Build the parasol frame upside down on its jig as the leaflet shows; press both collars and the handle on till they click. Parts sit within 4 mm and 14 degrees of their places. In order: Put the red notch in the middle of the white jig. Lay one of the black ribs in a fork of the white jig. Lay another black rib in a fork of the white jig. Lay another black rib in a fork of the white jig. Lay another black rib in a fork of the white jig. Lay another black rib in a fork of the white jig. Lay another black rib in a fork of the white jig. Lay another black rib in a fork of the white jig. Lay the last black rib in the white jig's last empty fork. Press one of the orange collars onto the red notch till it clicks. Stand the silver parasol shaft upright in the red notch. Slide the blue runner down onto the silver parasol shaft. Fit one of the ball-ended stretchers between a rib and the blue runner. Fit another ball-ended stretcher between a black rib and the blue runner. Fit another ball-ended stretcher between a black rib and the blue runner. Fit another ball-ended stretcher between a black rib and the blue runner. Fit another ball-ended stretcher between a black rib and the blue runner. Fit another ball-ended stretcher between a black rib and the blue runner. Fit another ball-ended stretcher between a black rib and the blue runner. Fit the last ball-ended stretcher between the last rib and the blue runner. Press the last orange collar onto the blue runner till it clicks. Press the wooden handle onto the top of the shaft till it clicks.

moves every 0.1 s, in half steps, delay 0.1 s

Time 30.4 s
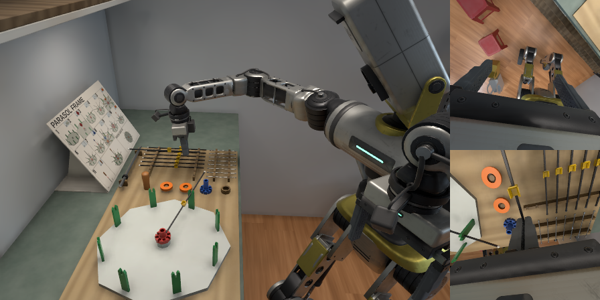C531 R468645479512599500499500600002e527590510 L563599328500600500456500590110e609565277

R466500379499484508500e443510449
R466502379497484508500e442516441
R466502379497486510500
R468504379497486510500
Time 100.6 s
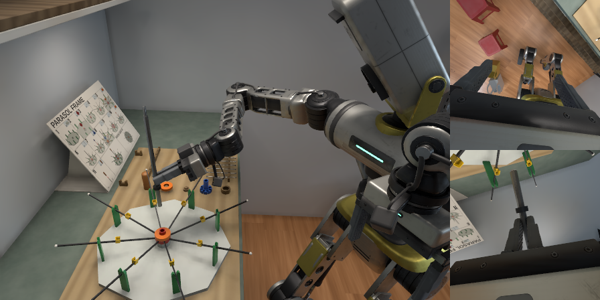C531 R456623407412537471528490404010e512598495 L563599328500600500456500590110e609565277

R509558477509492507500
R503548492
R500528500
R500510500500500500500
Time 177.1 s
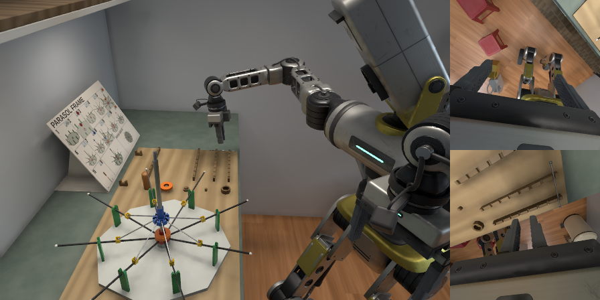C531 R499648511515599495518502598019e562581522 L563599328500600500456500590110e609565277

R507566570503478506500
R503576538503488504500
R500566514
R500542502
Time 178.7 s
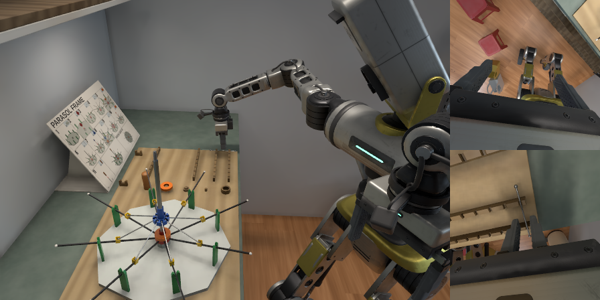C531 R501666527510600500502500600019e562583522 L563599328500600500456500590110e609565277

R502532500
R502526500
R502514500
R500504500500500500481
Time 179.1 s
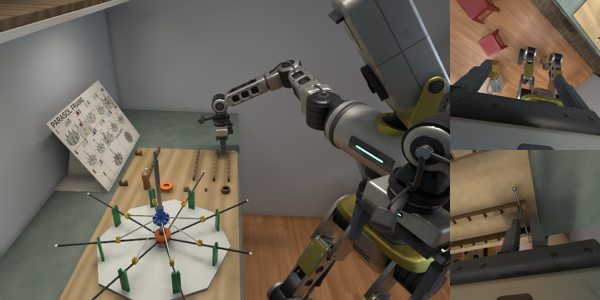C531 R502672527510599500502500600019e560584522 L563599328500600500456500590110e609565277

hold
hold
hold
R500496500
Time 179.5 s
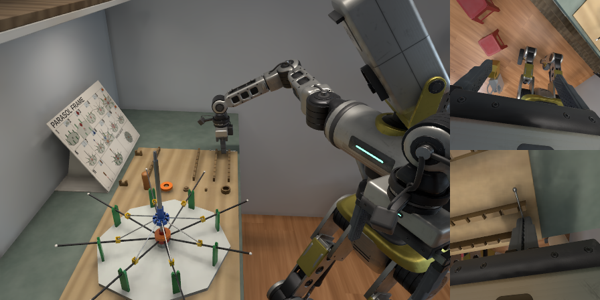C531 R502672527510599500502500600002e560584522 L563599328500600500456500590110e609565277

R500472500
R498442500e525500503
R498412498
R497396492500502498500
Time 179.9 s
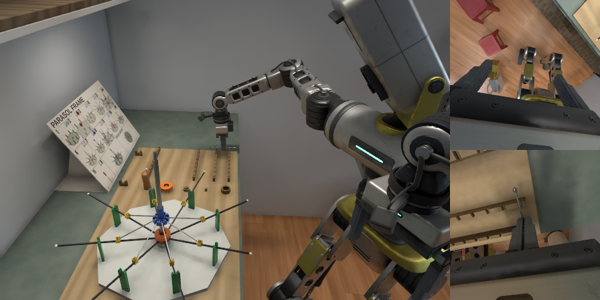C531 R501666527510600500502500600002e562583522 L563599328500600500456500590110e609565277

R490400467501516494500
R481418436505532489500
R472452407506546485500
R467482389508554483500
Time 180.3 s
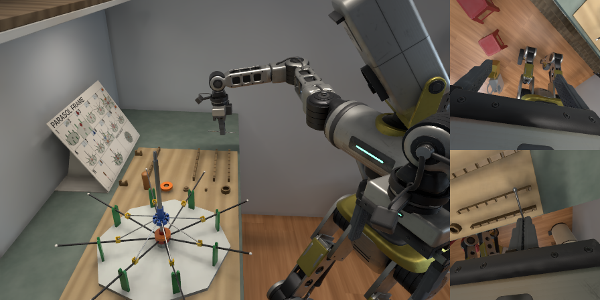C531 R499645520513599500514498599002e563581522 L563599328500600500456500590110e609565277

R466498381508558481500
R466500379508560481500
R466500379508560483500
R468500379508560483500
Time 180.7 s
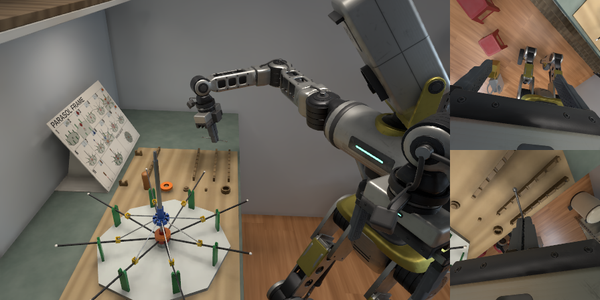C531 R493643499525597499547489587002e546584519 L563599328500600500456500590110e609565277

R466500379504560483500
R466500379500560484500
R464500378496560482500
R463498376492558483500e440510458
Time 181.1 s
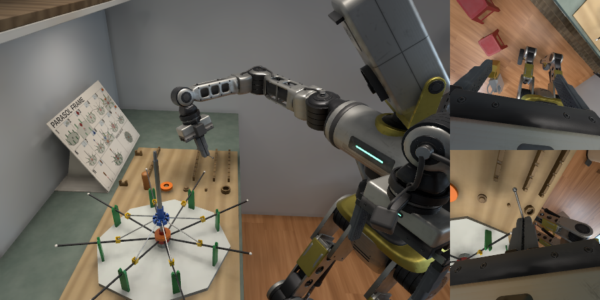C531 R485643470536593488581476554002e529588511 L563599328500600500456500590110e609565277

R463498376490558485500
R461498376490560485500
R459500376490560483500
R460500378490560485500
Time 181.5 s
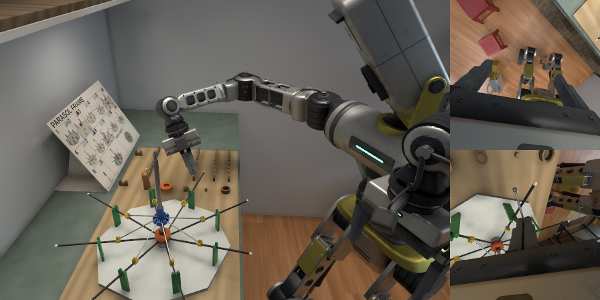C531 R477643443537586466593467518002e517591501 L563599328500600500456500590110e609565277

R463506386490554487500
R465514402490546489500
R473526435495528493500
R485534466498512498500
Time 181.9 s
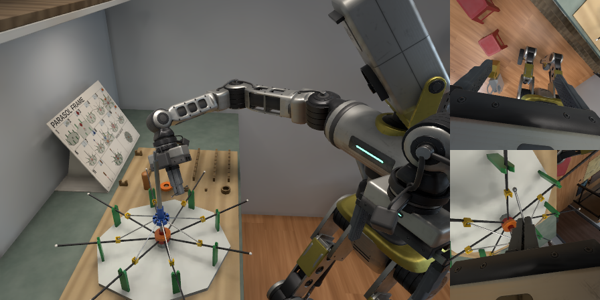C531 R469644419529580447589457484002e509595492 L563599328500600500456500590110e609565277

R494526489
R498510498
hold
hold
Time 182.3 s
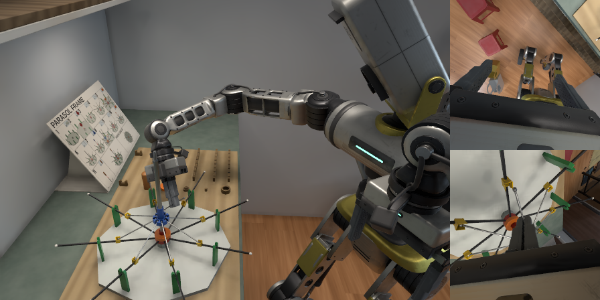C531 R467649414527579445588456480002e508597489 L563599328500600500456500590110e609565277

hold
R498510500
R498520498
R498524498
R498518498
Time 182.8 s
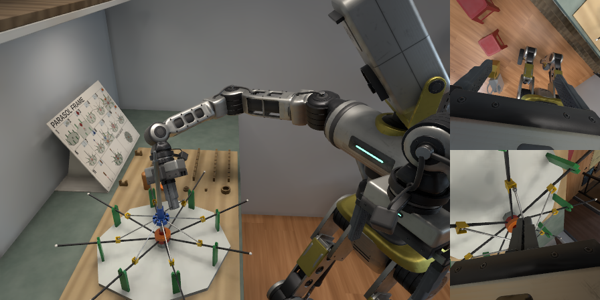C531 R467652414527579445588456480002e508598489 L563599328500600500456500590110e609565277

R500512500
hold
hold
hold
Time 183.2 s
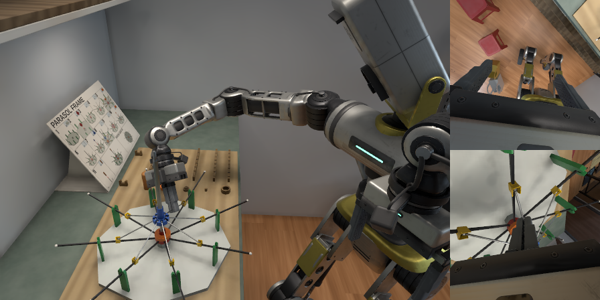C531 R467654414527579445588456480002e508599488 L563599328500600500456500590110e609565277

R500498500500502500517
hold
R500500500500500500500
hold
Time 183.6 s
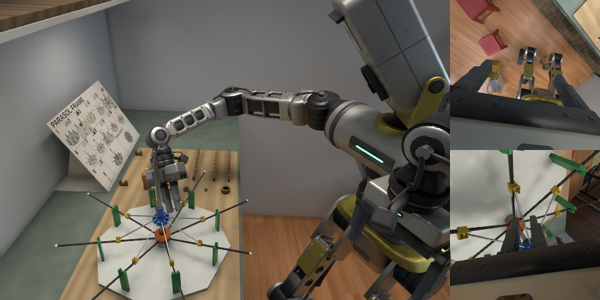C531 R467654414527579445588456480019e508599489 L563599328500600500456500590110e609565277

R498496502
R496476515e501484506
R492452529502496502500
R496446549509476505500
R502452560517456506500
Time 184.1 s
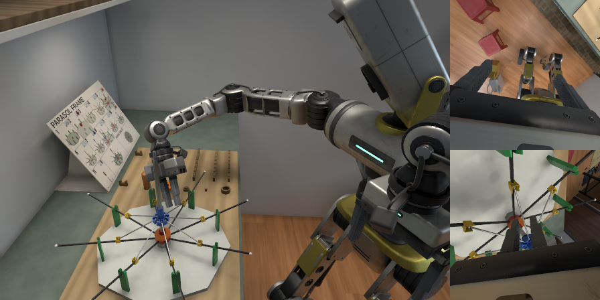C531 R466648417527579446588457480019e508596490 L563599328500600500457500590110e609565277

R505468554519448506500
R508482543519452506500
R507492537517456506500
R507496535517456508500
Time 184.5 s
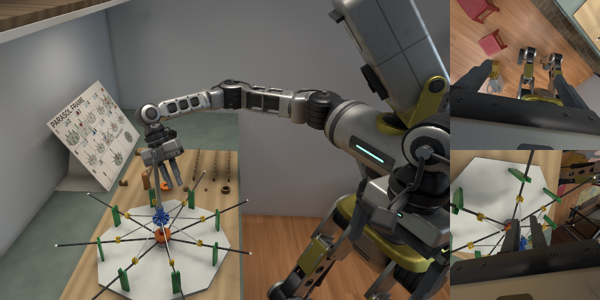C531 R467641428538586467592462506019e506592487 L563599328500600500456500590110e609565277

R507496539518448512500
R508492545520440513500
R505490552520436515500e503480506
R503492550517436518500
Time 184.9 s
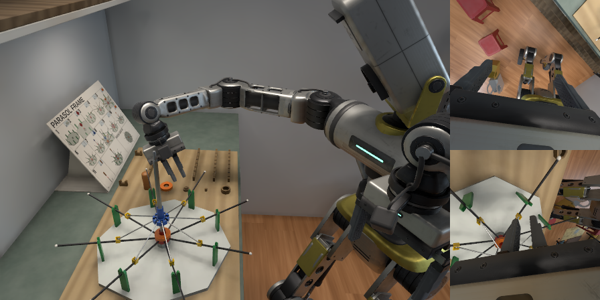C531 R468640437538592494587466536019e504590485 L563599328500600500456500590110e609565277

R502492544513444519500
R501492536510452517500
R498494531508456515500
R496496529508456515500
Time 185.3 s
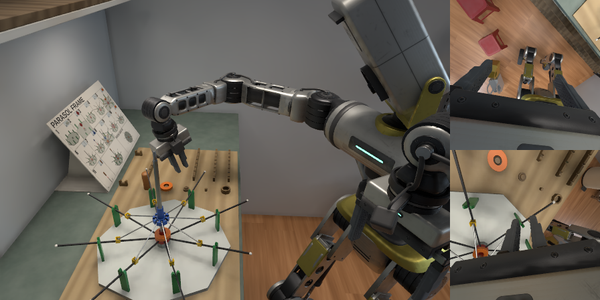C531 R469638447523596517569472566019e507587489 L563599328500600500456500590110e609565277

R494498533507450519500
R491500538503440524500
R487504538499436524500
R484508534499436524500
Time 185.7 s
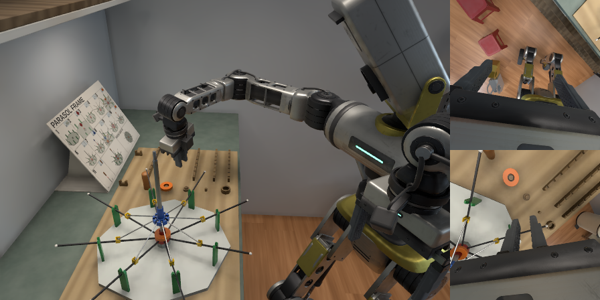C531 R468637453504597526548476584019e512587496 L562599328500600500456500590110e609565277

R484510528497444521500
R485510520494452519500
R484512516494456517500
R484514518494456515500
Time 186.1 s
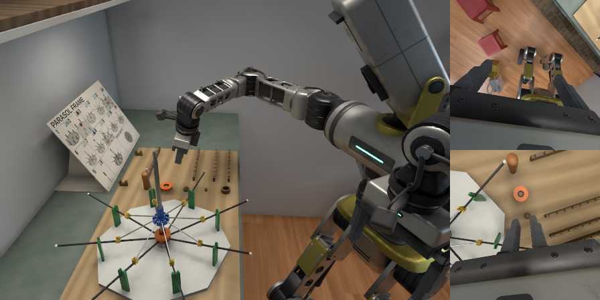C531 R464639460475595518506483598019e523587506 L563599328500600500456500590110e609565277

R483516520488450516500
R481518523484440518540
R481518523482434518540
R483518522480434517535
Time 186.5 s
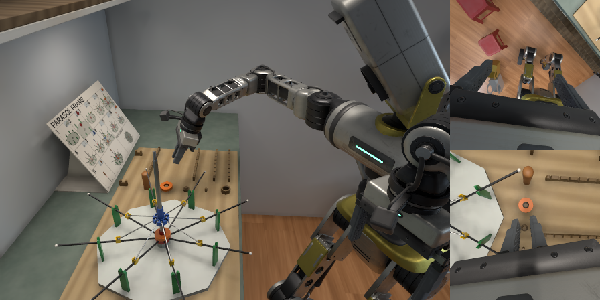C531 R460643464460592498470489595027e535587514 L563599328500600500456500590110e609565277

R484514518482444515500
R488512516483452510500
R490512513485456508500
R490514513485458508500
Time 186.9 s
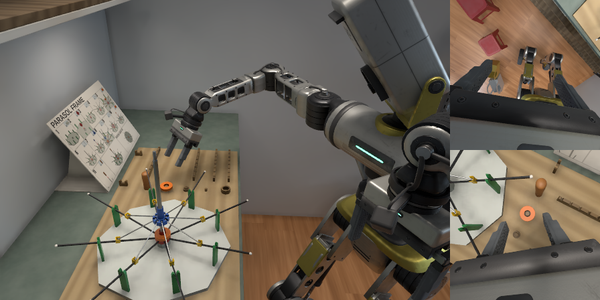C531 R457646468458585468434496575062e543586518 L563599328500600500456500590110e609565277

R492520513483456508500
R493526511483454506500
R490540503487462506500
R489554495491474505500
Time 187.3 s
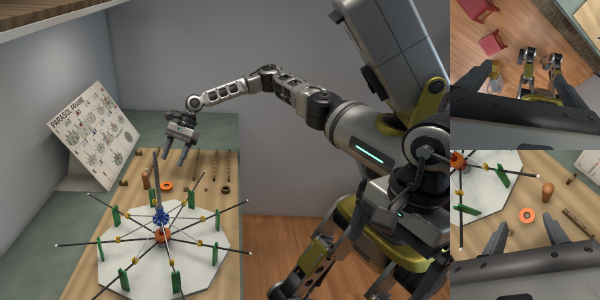C531 R455650471468578446414500551062e540587517 L563599328500600500456500590110e609565277

R493558493495486505500
R497548492
R499528494
hold
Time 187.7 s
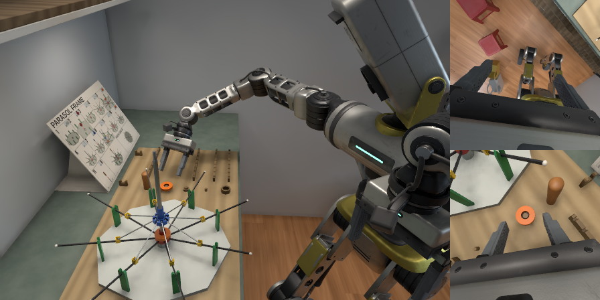C531 R453661470473574439408500540062e533589513 L563599328500600500456500590110e609565277

hold
hold
R494516487
R488530473
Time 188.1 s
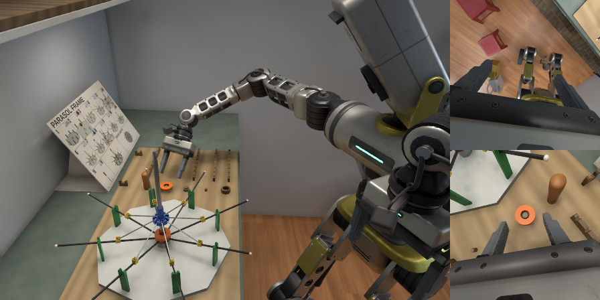C531 R453663470473574439408499540062e532590513 L563599328500600500456500590110e609565277

R488536469
R489530475
R494518485
hold
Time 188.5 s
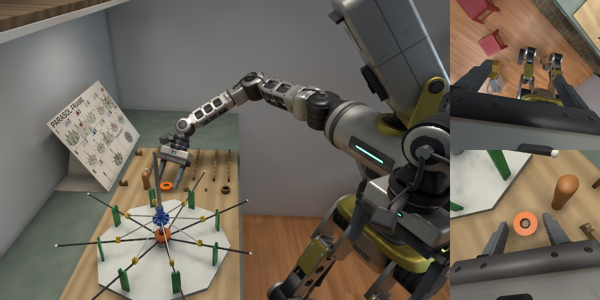C531 R451670464473574439408500540062e527592509 L563599328500600500456500590110e609565277

hold
R500500502500500500470
hold
hold
